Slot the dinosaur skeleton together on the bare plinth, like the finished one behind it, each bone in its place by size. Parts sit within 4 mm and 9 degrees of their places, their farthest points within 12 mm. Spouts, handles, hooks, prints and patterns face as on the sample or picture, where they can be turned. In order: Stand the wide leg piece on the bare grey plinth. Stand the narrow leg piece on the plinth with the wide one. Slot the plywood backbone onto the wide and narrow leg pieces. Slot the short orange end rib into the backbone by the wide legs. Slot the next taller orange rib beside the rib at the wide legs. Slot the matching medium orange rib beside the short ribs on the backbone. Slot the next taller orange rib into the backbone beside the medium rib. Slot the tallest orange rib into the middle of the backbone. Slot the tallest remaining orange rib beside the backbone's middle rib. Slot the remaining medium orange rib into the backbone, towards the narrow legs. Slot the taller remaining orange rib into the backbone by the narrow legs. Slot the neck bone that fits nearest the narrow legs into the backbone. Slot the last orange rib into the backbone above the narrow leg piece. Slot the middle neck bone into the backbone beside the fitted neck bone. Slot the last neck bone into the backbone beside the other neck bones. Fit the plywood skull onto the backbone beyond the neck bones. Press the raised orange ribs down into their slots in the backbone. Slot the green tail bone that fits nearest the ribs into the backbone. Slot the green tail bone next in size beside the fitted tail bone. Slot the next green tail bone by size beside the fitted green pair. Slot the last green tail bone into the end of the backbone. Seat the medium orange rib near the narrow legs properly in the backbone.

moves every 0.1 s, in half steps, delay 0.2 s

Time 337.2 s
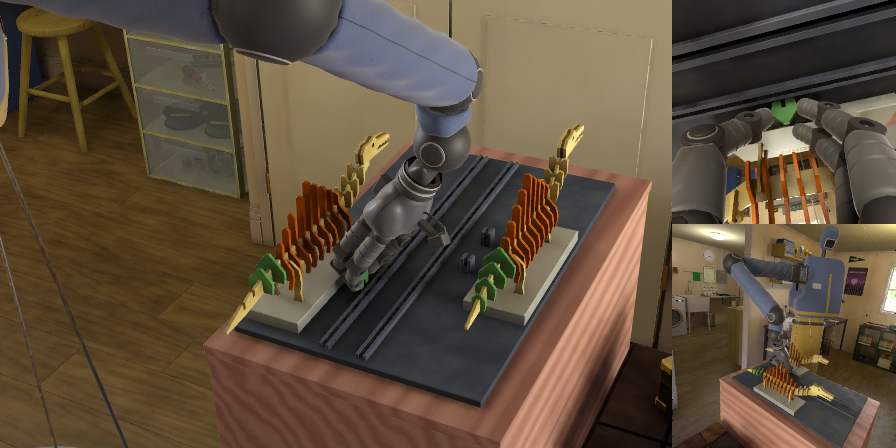C533 R499724570457588521433485427022t500477677i515523679m485520678e481584480

hold
Ri500491498m500497500
hold
hold
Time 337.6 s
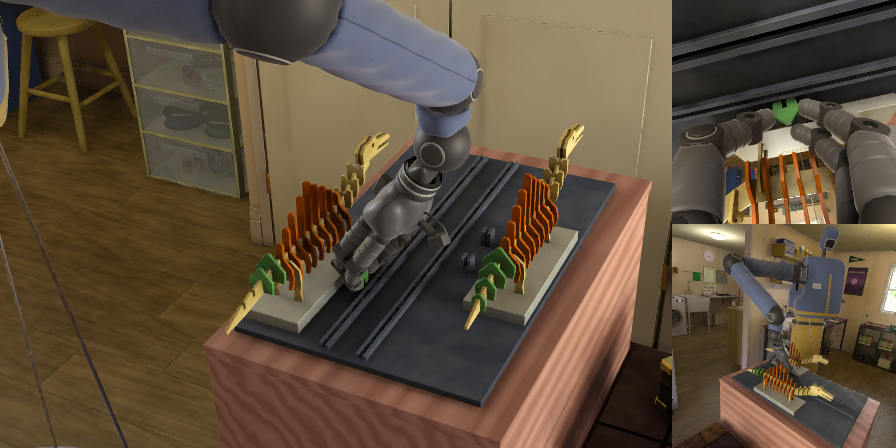C533 R499724570457588521433485427020t500479676i515524678m485518676e481584480

R499488502i500490497
R498478501
R494460500500496500500
R489442497500490500500
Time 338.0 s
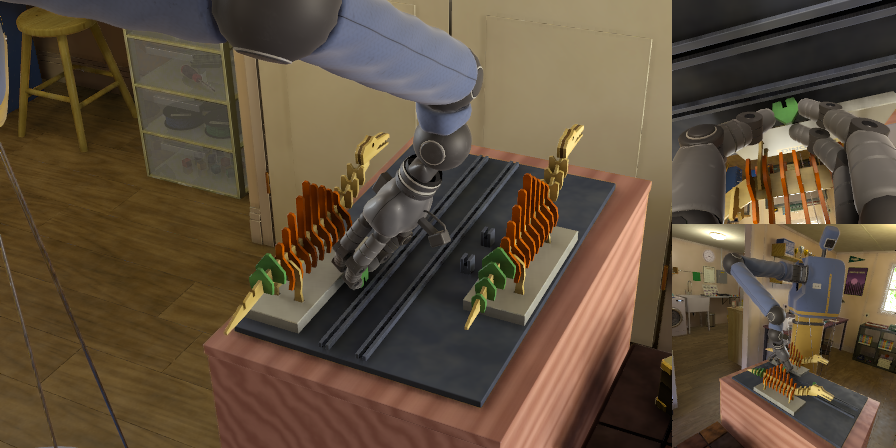C533 R499722570457588521433485427019t500479676i515524678m485517676e480583479

R481422491498480501500
R470410483498468501500
R458408476498456501500e502430516
R448416469497446503500e506428523
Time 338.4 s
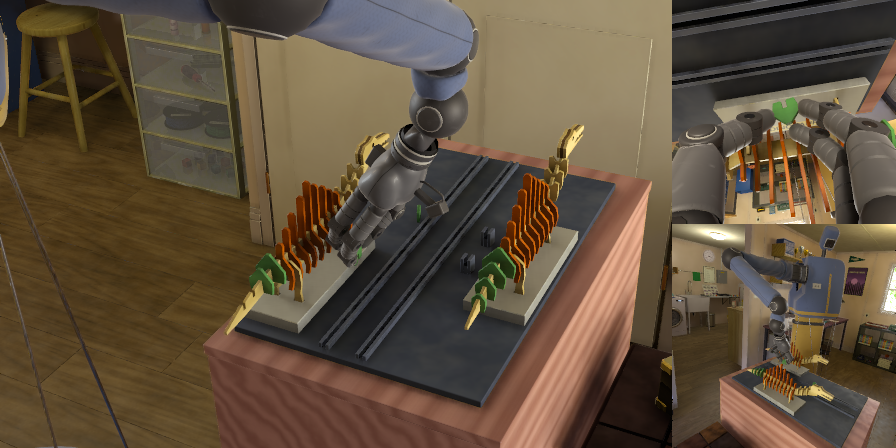C533 R495707568455588515444485418019t500479676i515524678m485517676e479574477

R445430466497442503500e512440534
R445448466497440503500e512442534
R440470465496436501500
R440486463496436501500
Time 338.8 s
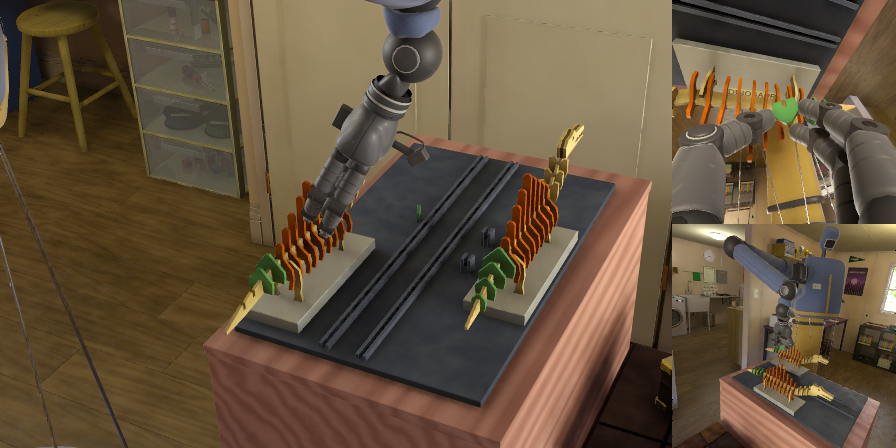C533 R484692559453588494482484403019t500479676i515524678m485517676e479559481

R439492461496436501500
R440496463496438501500
R440498465496440501500e513482532
R441502467498442501500e511484532
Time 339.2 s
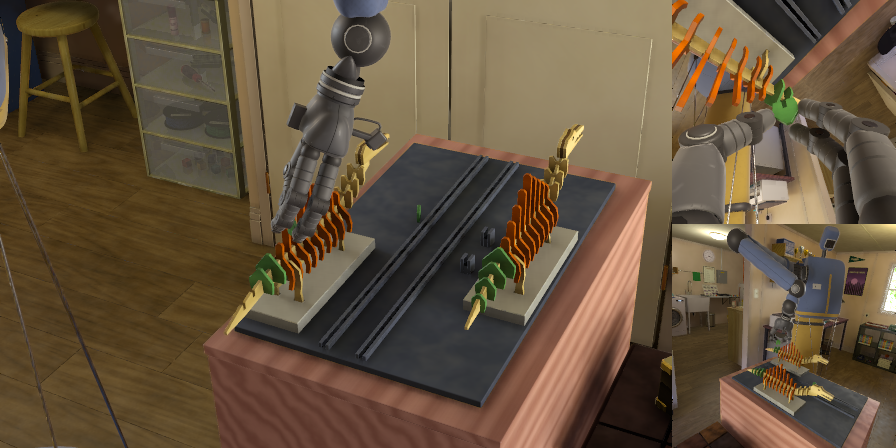C533 R472690550461588472529483406019t500479676i515524678m485517676e481553487

R450512470498450501500e511498524
R460526476498460501500
R472540483498474501500
R485546492500486500500
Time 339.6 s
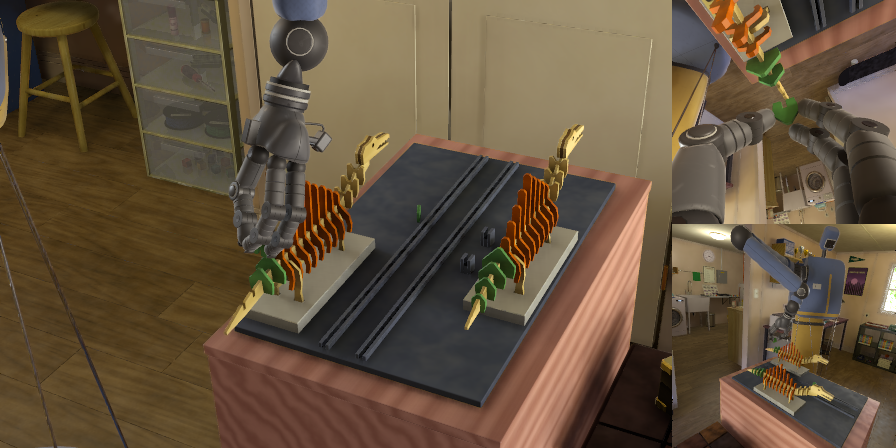C533 R462693542475587459562482424019t500479676i515524678m485517676e484552493

R491536496500492500500
R494520500t500506499i500489497
R497508503
hold
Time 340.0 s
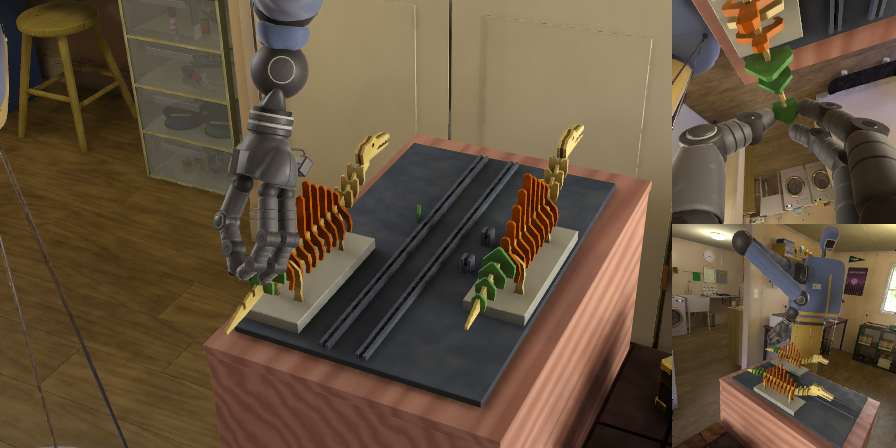C533 R460702541478587457568482429019t500479676i515524678m485517676e486558496

hold
hold
R498504501502504499500
R500510500504506499500
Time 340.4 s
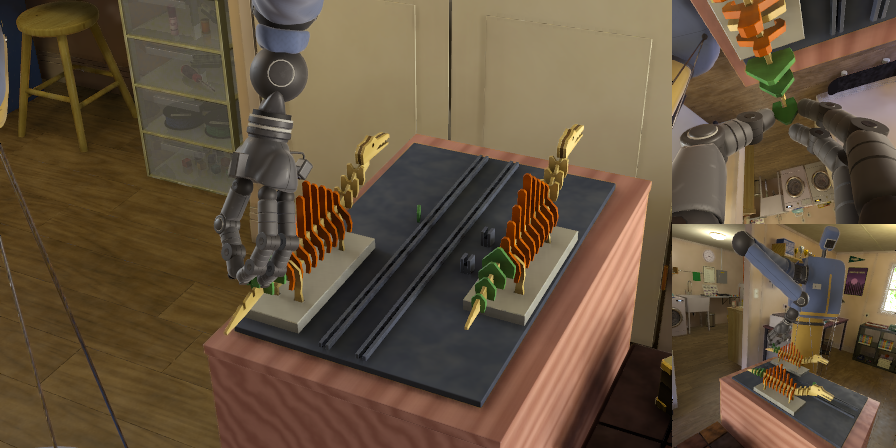C533 R460702541478587457568482429019t500479676i515524678m485517676e486558496

R498512501
R496510501
hold
R497500503
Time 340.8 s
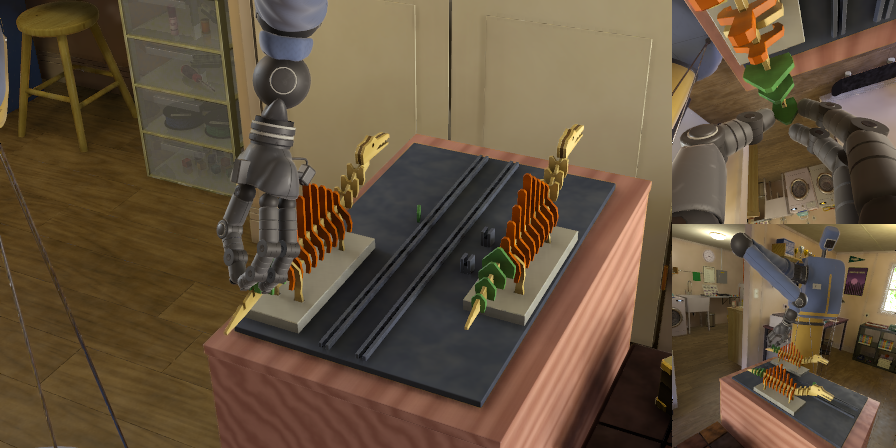C533 R460705541477588459566483426019t500479676i515524678m485517676e486560494

hold
hold
R498500501
R498504501
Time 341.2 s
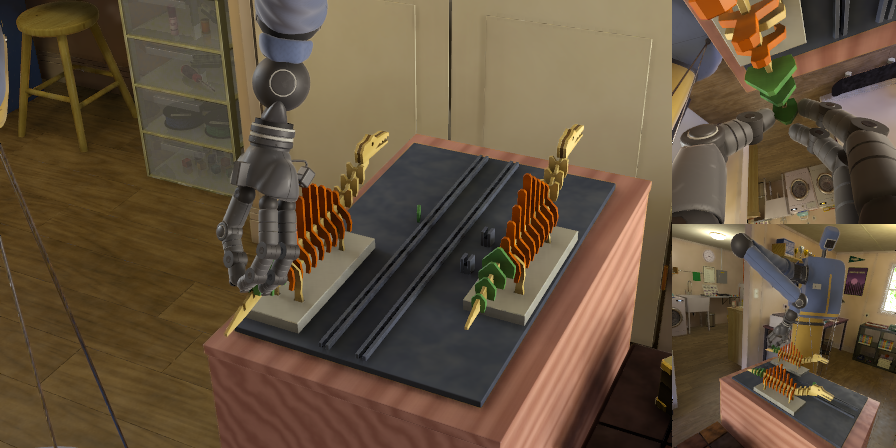C533 R460705541477588459566483426019t500479676i515524678m485517676e486560494

R496504499
R496504499
hold
hold
